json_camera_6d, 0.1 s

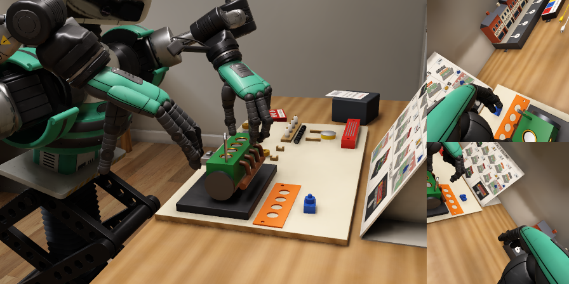R -86 25 628, 6 94 34, 99 -11 13, 96, tips 15 -12 123, 21 106 124, 4 106 125, -13 107 122, -28 104 102. L 60 -17 911, 6 94 35, -63 -23 74, 52, tips 15 -14 125, 24 -80 126, 6 -81 126, -10 -40 66, -21 -39 59. Base. Camera 1256, -6 -94 -34
{"right": {"position": [-0.086, 0.025, 0.628], "rotation": [-0.157, -0.327, 0.932, 0.986, -0.111, 0.127], "gripper": 0.096, "thumb": [0.015, -0.012, 0.123], "index": [0.021, 0.106, 0.124], "middle": [0.004, 0.106, 0.125], "ring": [-0.013, 0.107, 0.122], "little": [-0.028, 0.104, 0.102]}, "left": {"position": [0.060, -0.017, 0.911], "rotation": [-0.773, 0.261, -0.578, -0.631, -0.233, 0.740], "gripper": 0.052, "thumb": [0.015, -0.014, 0.125], "index": [0.024, -0.080, 0.126], "middle": [0.006, -0.081, 0.126], "ring": [-0.010, -0.040, 0.066], "little": [-0.021, -0.039, 0.059]}, "base": [0.000, 0.000, 0.000]}

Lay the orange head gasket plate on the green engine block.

{"right": {"position": [-0.086, 0.025, 0.627], "rotation": [-0.157, -0.327, 0.932, 0.986, -0.111, 0.127], "gripper": 0.096, "thumb": [0.015, -0.012, 0.123], "index": [0.021, 0.106, 0.124], "middle": [0.004, 0.106, 0.125], "ring": [-0.013, 0.107, 0.122], "little": [-0.028, 0.104, 0.102]}, "left": {"position": [0.080, -0.005, 0.910], "rotation": [-0.903, 0.191, -0.384, -0.425, -0.287, 0.858], "gripper": 0.054, "thumb": [0.015, -0.012, 0.125], "index": [0.024, -0.081, 0.125], "middle": [0.006, -0.082, 0.125], "ring": [-0.010, -0.040, 0.066], "little": [-0.021, -0.039, 0.059]}, "base": [0.000, 0.000, 0.000]}
